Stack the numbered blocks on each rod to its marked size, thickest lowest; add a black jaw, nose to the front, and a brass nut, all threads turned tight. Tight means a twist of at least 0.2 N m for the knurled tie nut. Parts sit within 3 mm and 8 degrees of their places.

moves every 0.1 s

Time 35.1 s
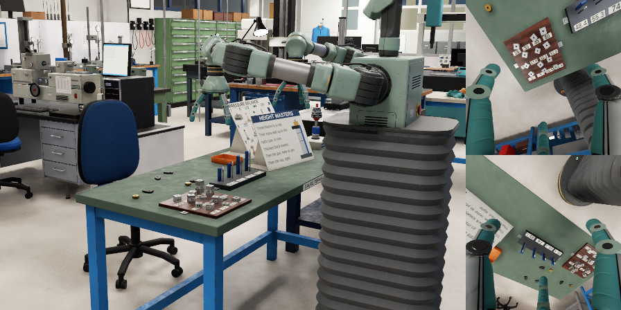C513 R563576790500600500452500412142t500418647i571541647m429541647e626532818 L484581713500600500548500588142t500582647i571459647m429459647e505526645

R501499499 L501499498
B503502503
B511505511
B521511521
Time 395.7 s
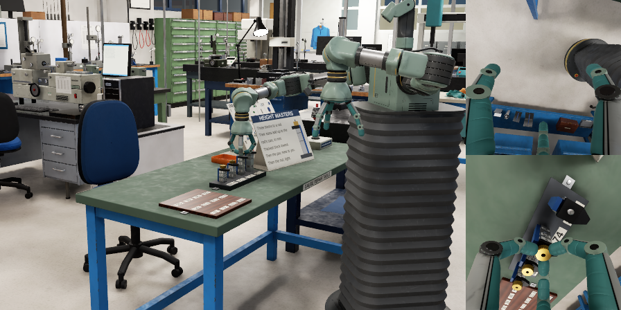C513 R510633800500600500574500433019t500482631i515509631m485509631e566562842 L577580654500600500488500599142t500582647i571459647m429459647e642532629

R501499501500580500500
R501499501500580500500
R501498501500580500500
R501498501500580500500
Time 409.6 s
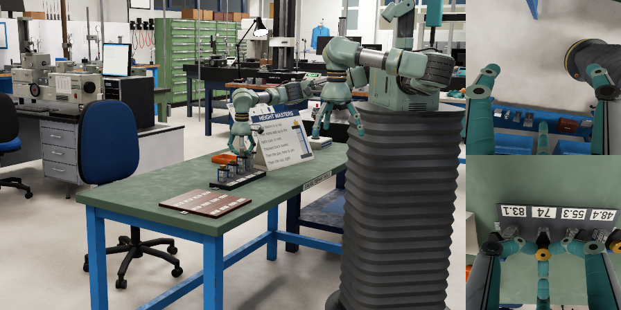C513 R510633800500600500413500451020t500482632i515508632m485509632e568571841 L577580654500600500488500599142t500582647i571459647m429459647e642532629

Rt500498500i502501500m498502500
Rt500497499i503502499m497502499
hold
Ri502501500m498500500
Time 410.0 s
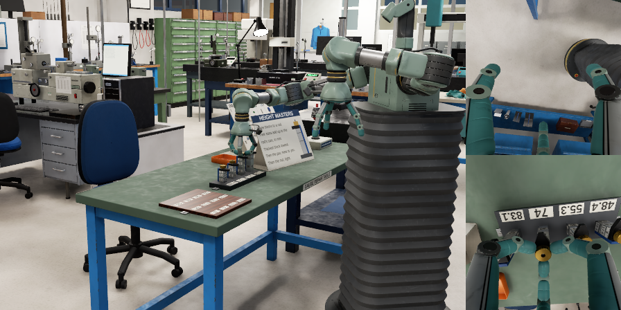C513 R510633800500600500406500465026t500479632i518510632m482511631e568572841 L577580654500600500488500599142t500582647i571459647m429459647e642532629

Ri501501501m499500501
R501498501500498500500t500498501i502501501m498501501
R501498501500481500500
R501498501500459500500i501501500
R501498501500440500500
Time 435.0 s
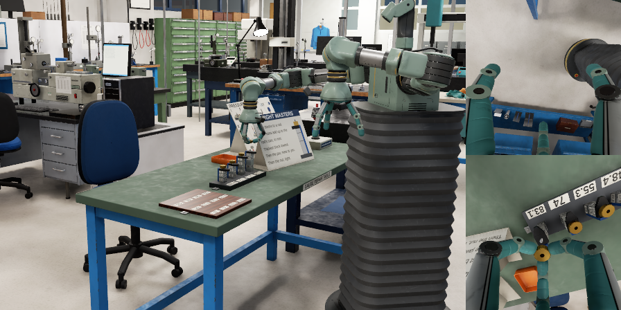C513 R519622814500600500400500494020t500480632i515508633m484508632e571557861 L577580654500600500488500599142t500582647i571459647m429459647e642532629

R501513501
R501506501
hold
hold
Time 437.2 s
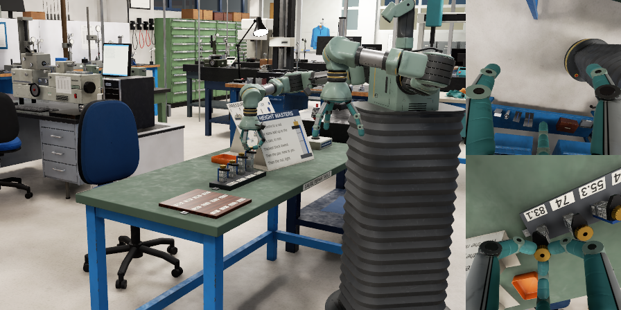C513 R519630814500600500400500494020t500480632i515508633m485509632e572560861 L577580654500600500488500599142t500582647i571459647m429459647e642532629

hold
hold
R502499501500524500500t500504498i494497497m505497498
R502498501500549500500t500506497i492495495m507496496
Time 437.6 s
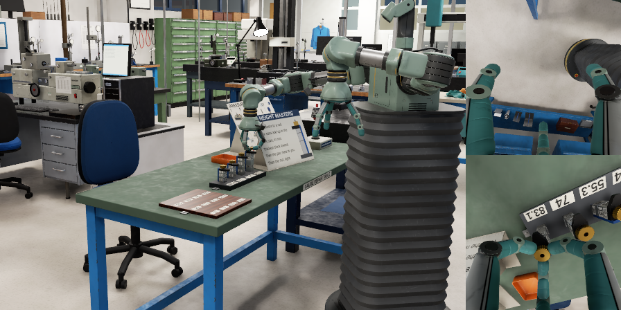C513 R519630814500600500400500498020t500480632i515507633m485509632e572561861 L577580654500600500488500599142t500582647i571459647m429459647e642532629

R502498501500569500500i492495494e501513497
R502498501500577500500
R502498501500579500500i492496495
R502498501500580500500e502517495
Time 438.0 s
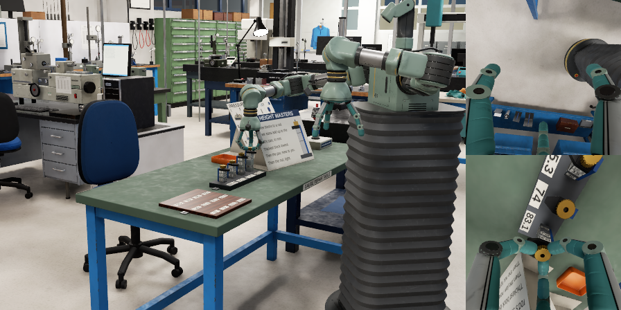C513 R519630815500600500421500561019t500481632i515507632m485509632e573565861 L577580654500600500488500599142t500582647i571459647m429459647e642532629

R502498500500581500500
R502498500500581500500t500504497i493496495m506495496
R502498500500581500500
R501498500500580500500t500504498i493496496e502518492
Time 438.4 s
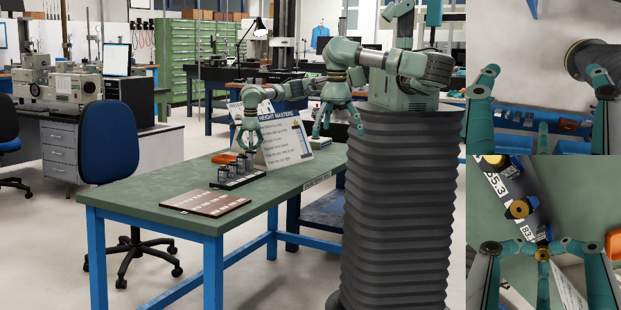C513 R520630815500600500509500600020t500481632i515508633m485509632e574570861 L577580655500600500488500599142t500582647i571459647m429459647e642532629

R501498500500580500500m506496496
R501498500501580500500
R501498500501581500500e502518489
R500499500501581500500
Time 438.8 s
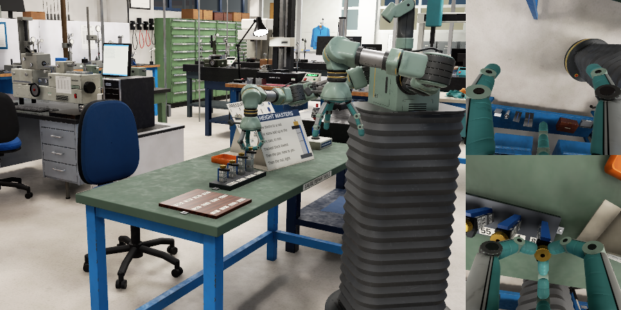C513 R520630815500600500583500556020t500481632i515508633m485509632e575575859 L577580654500600500488500599142t500582647i571459647m429459647e642532629

R500499500500579501500
R500498500500576501500i493497496e501509493
R500498501500574501500t500503498m505495497e500504495
R500498501500573500500e498500496
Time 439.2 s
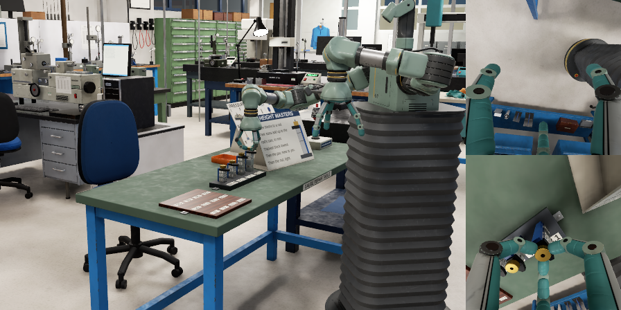C513 R520630814500600500597500474020t500481632i515508633m485509632e576580857 L577580654500600500488500599142t500582647i571459647m429459647e642532629

R500499501500573500500e498500496
R500499501500573500500
R500498501500574500500e499501496
R500499501500574500500e498499497
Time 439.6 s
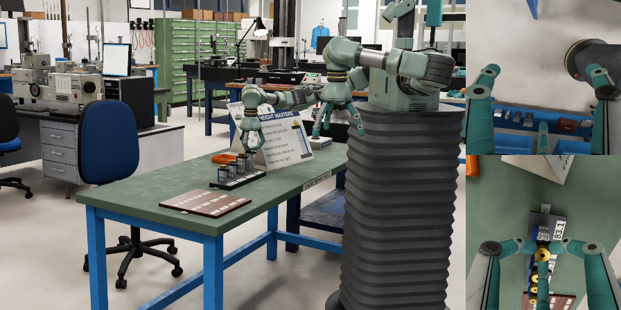C513 R520630814500600500557500418020t500481632i515508633m484508633e576580857 L577580654500600500488500599142t500582647i571459647m429459647e642532629

R500499502500573500500e498497498
R500499502500573500500e498498498
R500498502500573500500e499500497
R501499502500574500500e499501497
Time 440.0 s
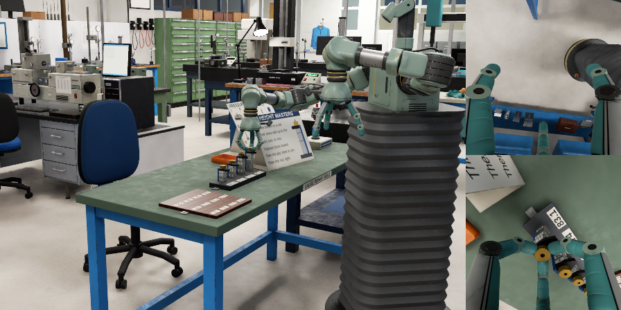C513 R520630814500600500480500402020t500481632i515508633m484508633e576580857 L577580654500600500488500599142t500582647i571459647m429459647e642532629

R501499502500572500500i494497496m505497497
R501499502500556500500t500501500i497499499m502499499
R501499502500534500500t500499500i501500500m499500500e499500497
Rt500498500i501501500m498501500
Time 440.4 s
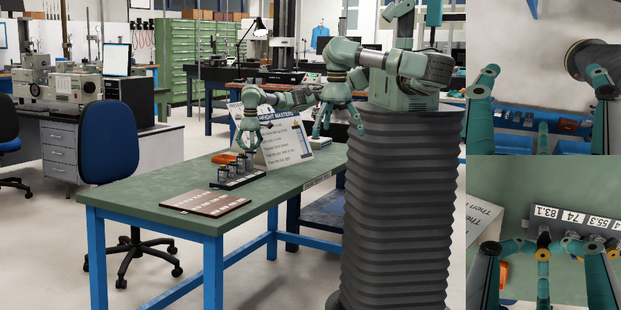C513 R520630814500600500418500443021t500480633i516508633m484509633e576581856 L577580654500600500488500599142t500582647i571459647m429459647e642532629

Rt500497500i502502500m497501500
Rt500496500i502502500m497501500
Rt500498500i502502500
hold
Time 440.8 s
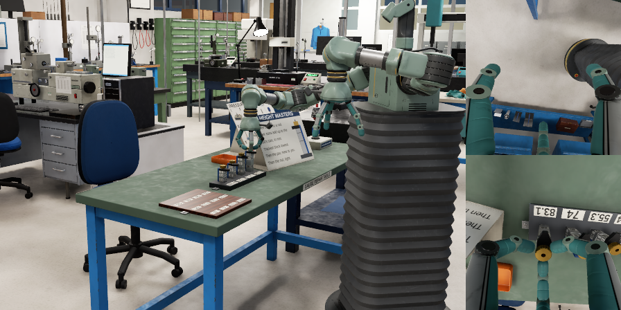C513 R520630815500600500416500446027t500477632i518510633m481510633e576580857 L577580654500600500488500599142t500582647i571459647m429459647e642532629

Ri502501500m499501500
R501498500500491500500i501501499e498493501
R501497500500470500500e494477507
R501497501500448500500e490463510
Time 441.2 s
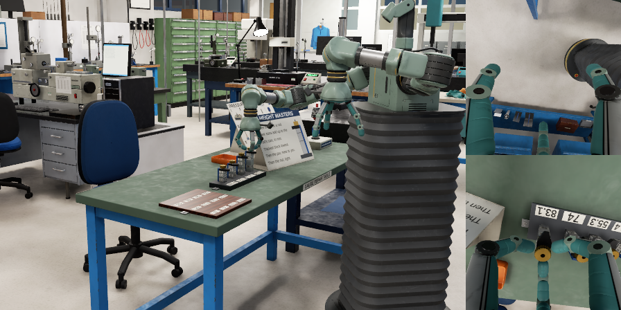C513 R519630814500600500426500433030t500477632i520511633m480511633e575578857 L577580654500600500488500599142t500582647i571459647m429459647e642532629

R501497502500434500500
R502498502499427500500
R502498501499425500500
R501498501499424500500
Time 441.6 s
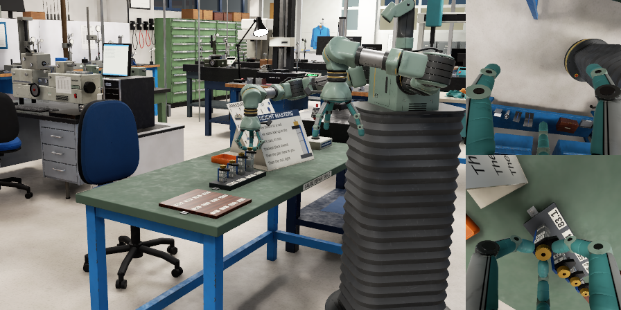C513 R520630814500600500496500400030t500477632i520511632m480511633e573568861 L577580654500600500488500599142t500582647i571459647m429459647e642532629

R501498501500424500500
R501499501500424500500
R501499501500424500500
R502499501500424500500
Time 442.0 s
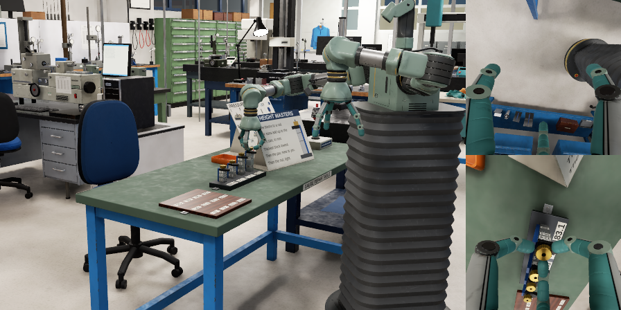C513 R519630814500600500572500430030t500477632i520511632m480511633e572563861 L577580654500600500488500599142t500582647i571459647m429459647e642532629

R501499501500424500500
R501498501500424500500
R501499501500424500500
R501498500500424500500
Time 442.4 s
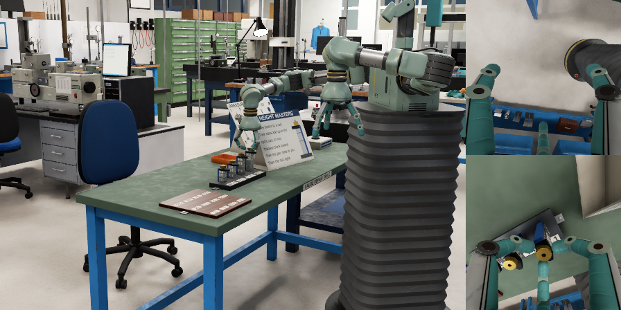C513 R519630815500600500600500507030t500477632i520511632m480511633e571559861 L577580654500600500488500599142t500582647i571459647m429459647e642532629

R502499500500423500500
R501498501500423500500
R502499501500423500500
R501498501500424500500
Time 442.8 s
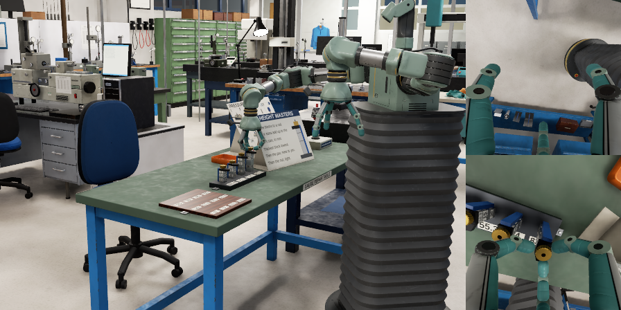C513 R520630814500600501561500579030t500477632i520511632m480511633e571555861 L577580654500600500488500599142t500582647i571459647m429459647e642532629

R501499501500424500500
R501498501500424500500
R501499501500424500500
R501498501499424500500
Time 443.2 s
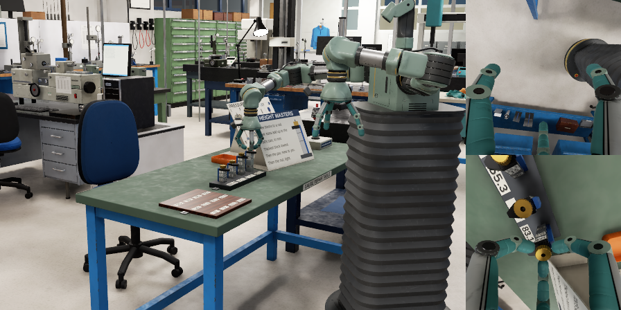C513 R519630814500600500482499598030t500477632i520511632m480511633e570551860 L577580654500600500488500599142t500582647i571459647m429459647e642532629

R502499501500423500500
R501499501500423500500
R501499501500423500500
R501499501500433500500t500505500i496498500m505498500
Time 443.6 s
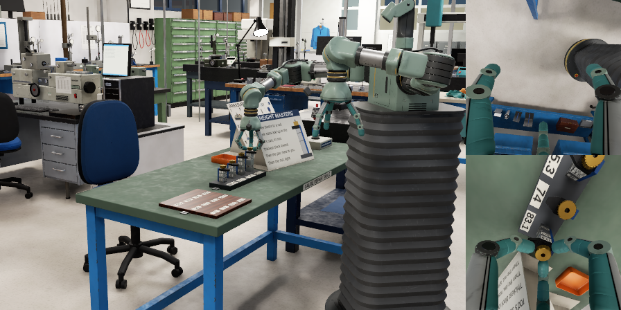C513 R520630814500600500420500560030t500477632i520511632m480511633e570548860 L577580654500600500488500599142t500582647i571459647m429459647e642532629

R501498501500455500500
R501498501500487500500t500505500i496498500
R502499501500524500500t500500499i499499499m502499498
R501499501500553500500t500502498i496498497m505497496
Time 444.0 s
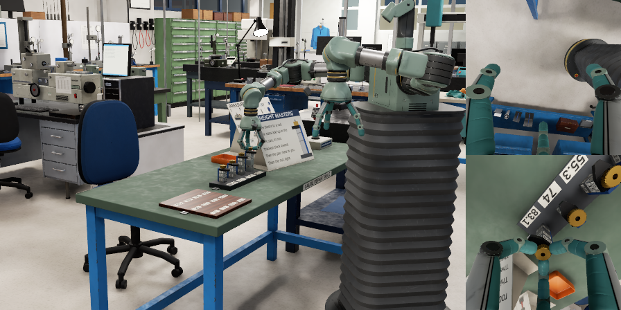C513 R520630814500600500406500535022t500481633i516509633m484510633e569547860 L577580654500600500488500599142t500582647i571459647m429459647e642532629

R501500501500570500500t500504496i494496495m507495494
R501499501500577500500t500505497i493497496
R501498501500579500500i493497496m507495495
R501498500500580500500t500505497i493497496m508494495
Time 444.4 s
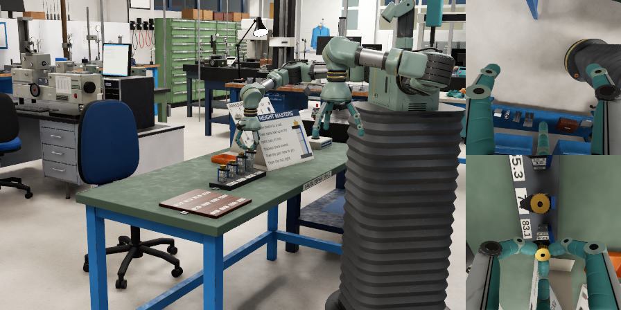C513 R520630815500600500470500595020t500481631i515509631m485509631e570550860 L577580654500600500488500599142t500582647i571459647m429459647e642532629

R501498500500580500500t500506497i492496496e501514499
R501498500500580501500
R501498500500580501500
R501498501500581501500i493496495m509494494
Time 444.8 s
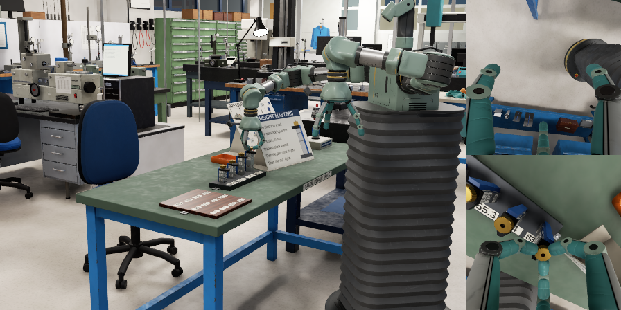C513 R520630815500600500554500584019t500482631i515509631m485509632e570554861 L577580655500600500488500599142t500582647i571459647m429459647e642532629

R501499500500581500500
R501499500500580500500
R501499500500580500500
R501498501500580500500
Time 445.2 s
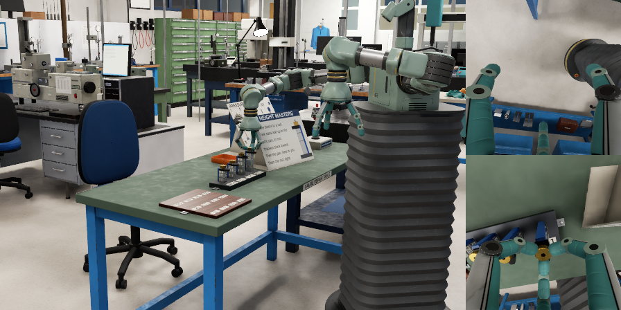C513 R520630814500600500598500522019t500482631i515509631m485509632e571557861 L577580654500600500488500599142t500582647i571459647m429459647e642532629

R501498501500580500500
R500498501500580500500
R500499501500580500500
R501498501500581500500
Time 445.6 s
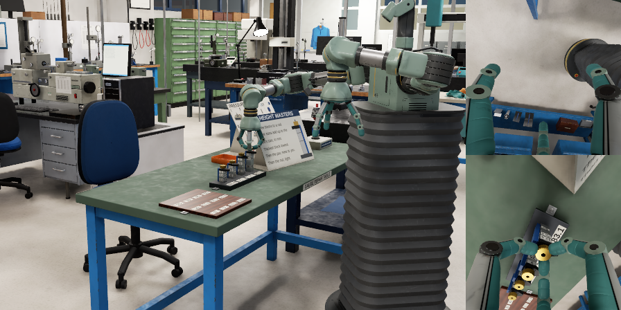C513 R520630814500600500572500430019t500482631i515509631m485510632e572561861 L577580654500600500488500599142t500582647i571459647m429459647e642532629

R501499501500581500500
R501499501500580500500
R501499501500580500500i492496495m507493494
R501499501500580500500
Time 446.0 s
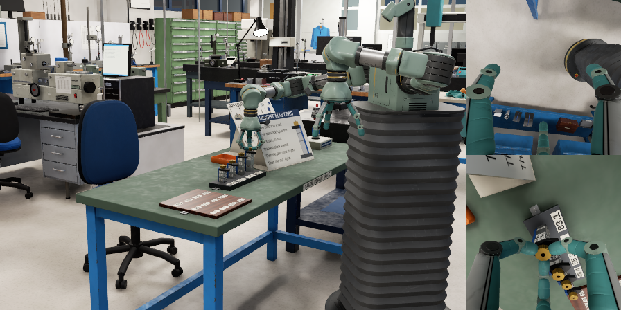C513 R520630814500600500491500400019t500482631i515509631m485509632e573566861 L577580654500600500488500599142t500582647i571459647m429459647e642532629

R501499501500580500500e502519494
R501499501500580500500
R501499501500580500500
R501498501500571500500t500503498i495498497m505496497
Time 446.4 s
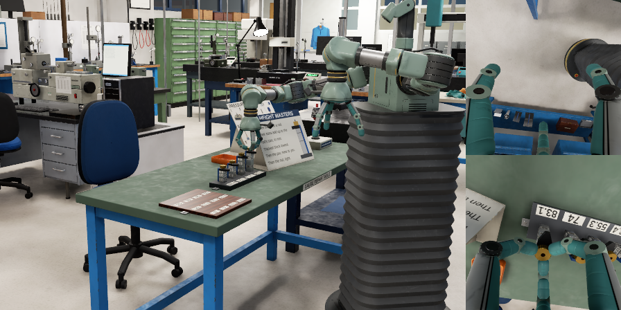C513 R520630814500600500418500443019t500482631i515509631m485509631e574572860 L577580654500600500488500599142t500582647i571459647m429459647e642532629

R501498501500549500500t500501500i499499500m501499500
R501498501500527500500t500499500i501501500m499501500
Rt500498500i502501500m498501500
Rt500497499i502502499m497501499
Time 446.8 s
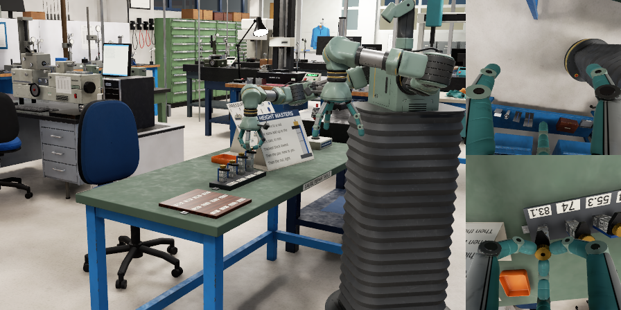C513 R519630814500600500404500473024t500480632i517509632m484510632e574574859 L577580654500600500488500599142t500582647i571459647m429459647e642532629

hold
Ri501501500
Rt500499501i501501501m499501501
R502499501500498500500i501501501m499501501
R502499501500481500500i501501501m499501501
R501499501500458500500
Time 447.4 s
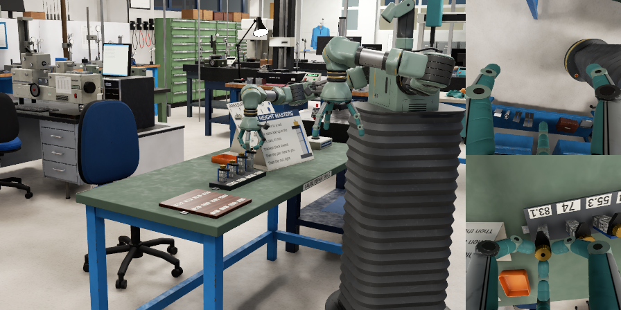C513 R520630814500600500405500469028t500477632i519511632m481511632e574574859 L577580654500600500488500599142t500582647i571459647m429459647e642532629

R501499501500439500500i501500501
R501499501500429500500m499500500
R501498501500425500500
R501498501500424500500
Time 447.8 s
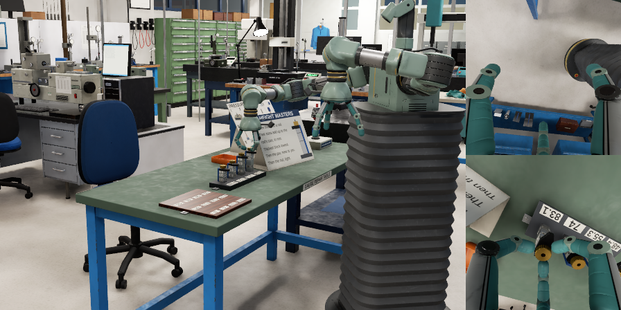C513 R520630814500600500440500420029t500477632i520511633m481511632e573569861 L577580654500600500488500599142t500582647i571459647m429459647e642532629

R501498501499424500500
R501499501499424500500
R501499501500423500500
R501499501500423500500
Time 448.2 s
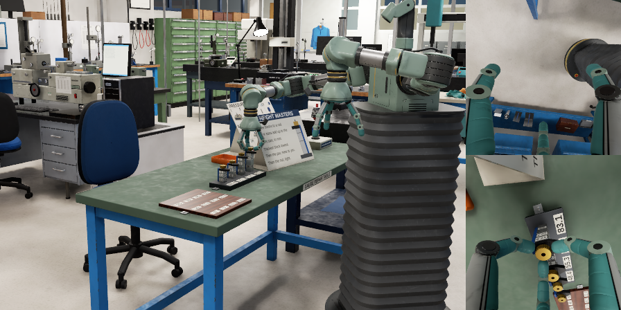C513 R520630814500600500530500405030t500477632i520511633m480511632e572564861 L577580654500600500488500599142t500582647i571459647m429459647e642532629

R501498501500423500500
R501499501500424500500
R501498501500424500500
R501499501500424500500
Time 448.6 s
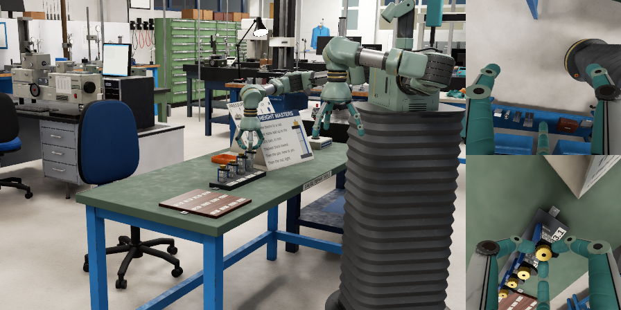C513 R519630814500600500591500459030t500477632i520511633m480511632e571560861 L577580654500600500488500599142t500582647i571459647m429459647e642532629

R501498501500423500500
R502499501500423500500
R502499501500423500500
R501499501500424500500
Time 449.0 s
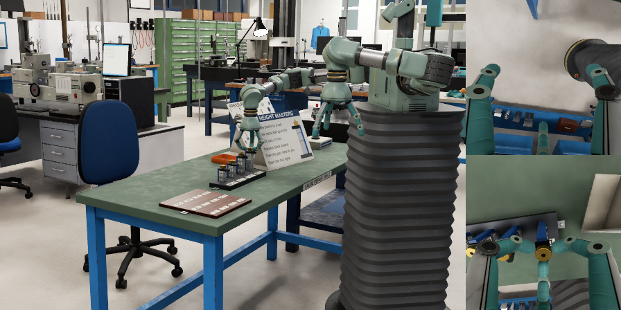C513 R520630814500600500591500541030t500477632i520511633m480511632e571556861 L577580654500600500488500599142t500582647i571459647m429459647e642532629

R501498501500424500500
R501498501499424500500
R501498501499423500500
R501499501500423500500
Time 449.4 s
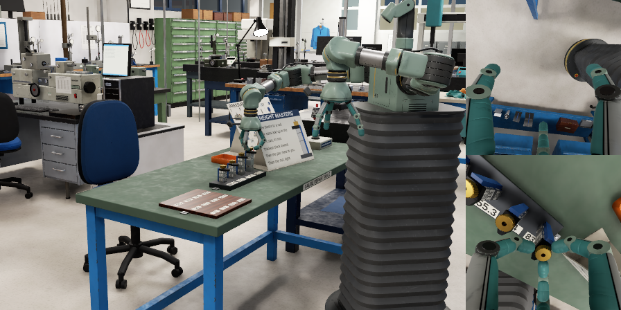C513 R520630814500600500530500595030t500477632i520511633m480511632e570552861 L577580654500600500488500599142t500582647i571459647m429459647e642532629

R501499501500423500500
R502499501500423500500
R501499501500424500500
R501499501500424500500
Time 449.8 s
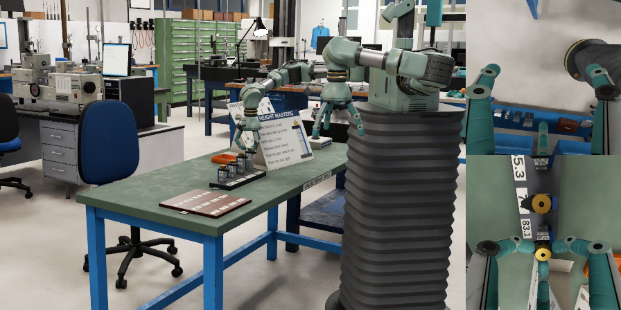C513 R520630815500600500458500591030t500477632i520511633m480511632e570549860 L577580654500600500488500599142t500582647i571459647m429459647e642532629

R501499500500424500500
R501498501500425500500t500503500i498499500m502499500
R501498501500443500500t500505500i496498500m504498500
R502499501500468500500i496498500
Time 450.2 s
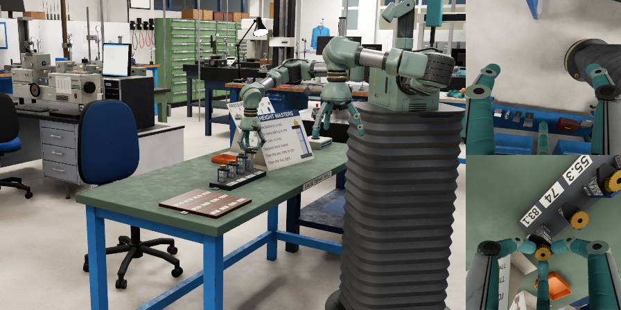C513 R519630814500600500403500523026t500480632i518510633m481510632e569547859 L577580654500600500488500599142t500582647i571459647m429459647e642532629

R501499501500506500500t500499500i499500499m501500500
R501499501500540500500t500501499i497498498m503499498e500509499
R501499501500564500500t500504497i493496495m506496495
R501499501500575500500t500507496i490494494m509494494
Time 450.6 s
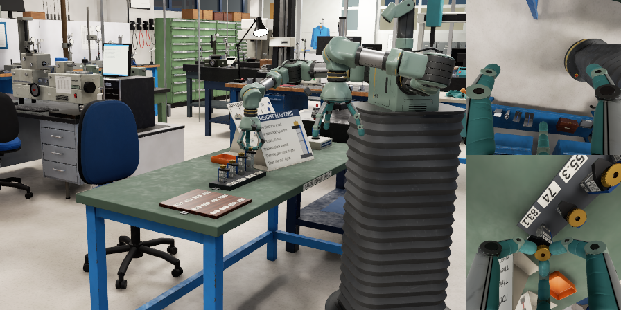C513 R519630814500600500411500546021t500481632i516509632m484510632e569548859 L577580654500600500488500599142t500582647i571459647m429459647e642532629

R502499501500579500500i491496494
R502498501500581500500t500507497i491495495m509493495
R502498501500581501500i491496495
R502498501500581501500
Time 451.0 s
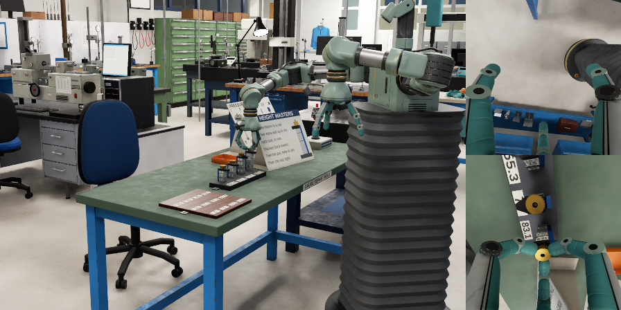C513 R519630815500600500478500598020t500481632i515508631m485510631e570551860 L577580654500600500488500599142t500582647i571459647m429459647e642532629

R501499500500581501500
R501499500500581500500
R501499500500581500500
R501499500500581500500
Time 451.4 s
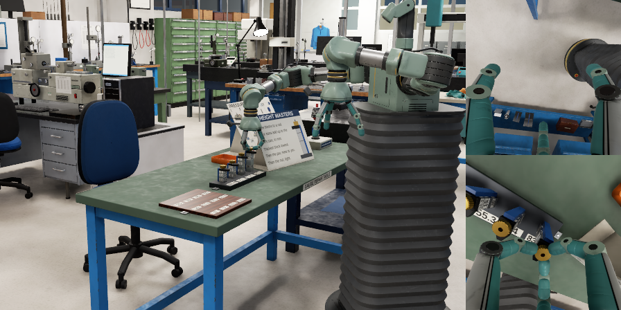C513 R520630815500600500562500578020t500482632i515508631m485510632e570554861 L577580655500600500488500599142t500582647i571459647m429459647e642532629

R501499500500581500500m507492495
R501499500500581500500
R501499500500581501500
R501499500500581501500i492496495
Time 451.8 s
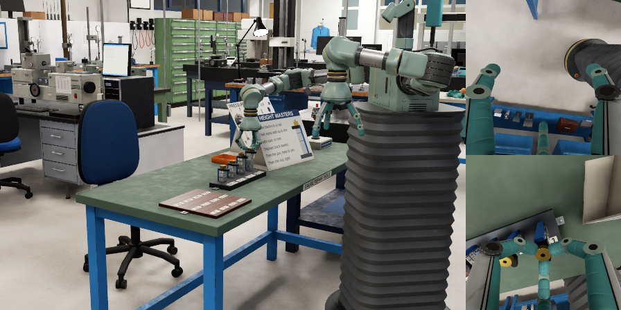C513 R520630815500600500600500501020t500482632i515509631m485510632e571558861 L577580654500600500488500599142t500582647i571459647m429459647e642532629

R500499500500581500500e502517497
R500499500500581500500t500506497m507493495
R500499501500581500500
R500499501500581500500
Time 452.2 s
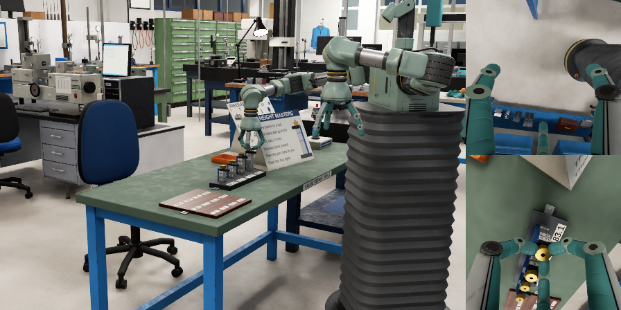C513 R520630814500600500571500430020t500482632i515509632m485510632e572563862 L577580654500600500488500599142t500582647i571459647m429459647e642532629

R500499501500581500500
R500499501500581500500
R500499501500581500500
R500499501500581500500
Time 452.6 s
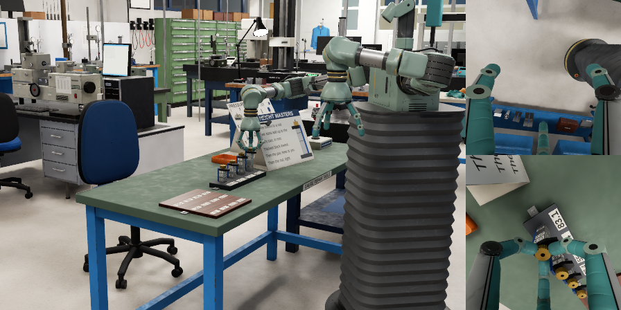C513 R520630814500600500479500402020t500482632i515508632m485510632e573567861 L577580654500600500488500599142t500582647i571459647m429459647e642532629

R501499501500581500500
R501499502500580500500t500505497i493498496m505494496
R501499502500562500500t500502499i497499499m502497499
R501499501500538500500t500499500i501500500m499500500
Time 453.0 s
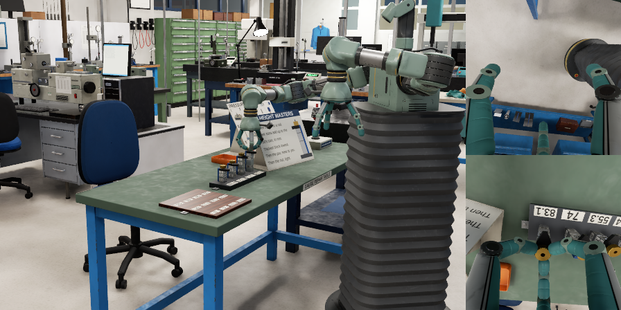C513 R520630814500600500413500451020t500481632i515509632m485510632e574572860 L577580654500600500488500599142t500582647i571459647m429459647e642532629

Rt500498500i502501500m499501500
Rt500497500i502502500m497501500
Rt500497500i502502500m497501500
R501499501t500498500m498501500
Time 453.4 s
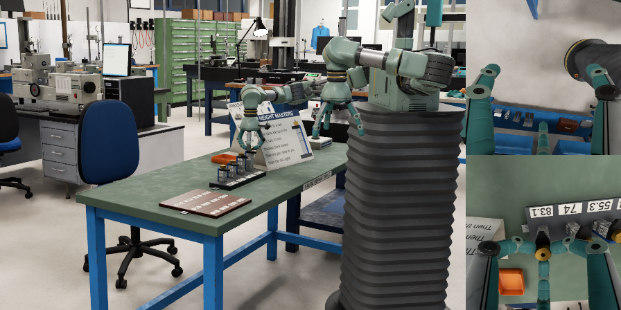C513 R520631814500600500407500464026t500478632i518510632m482511632e574573860 L577580654500600500488500599142t500582647i571459647m429459647e642532629

Ri502501500
Rm499500500
R501499501500492500500
R501498501500470500500m499500500
R501498501500448500500
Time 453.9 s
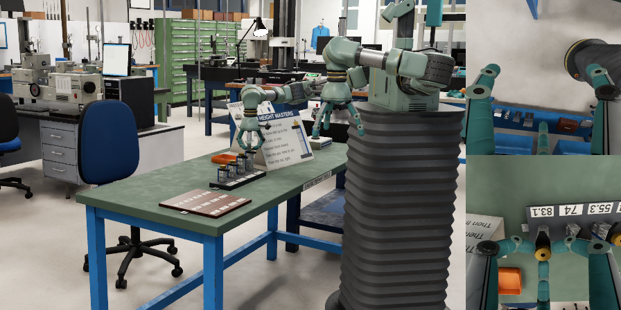C513 R520631814500600500410500456029t500477632i520511632m481511632e574572860 L577580654500600500488500599142t500582647i571459647m429459647e642532629

R501498501500433500500
R502499501500428500500
R501499501499426500500
R501499501499425500500
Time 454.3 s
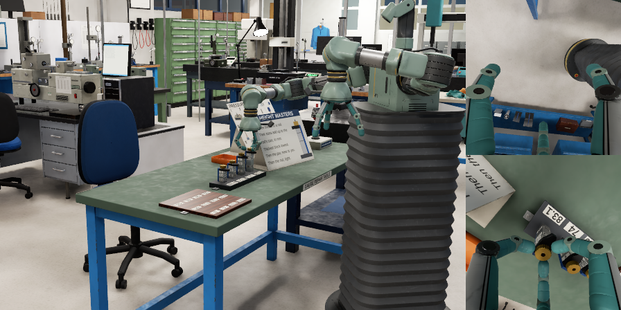C513 R520631814500600500465500406029t500477632i520511632m481512632e573568861 L577580654500600500488500599142t500582647i571459647m429459647e642532629

R501498501500424500500
R501498501500424500500
R501499501500424500500
R501499501500425500500
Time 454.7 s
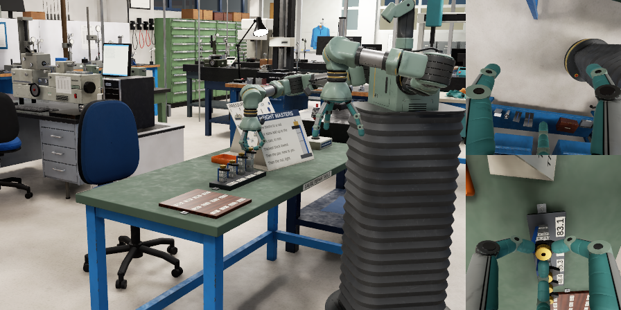C513 R519630814500600500546500411029t500477632i520511632m481512632e572563861 L577580654500600500488500599142t500582647i571459647m429459647e642532629

R501499501500425500500
R502498501500425500500
R501498501500424500500
R501499501500424500500e498492497
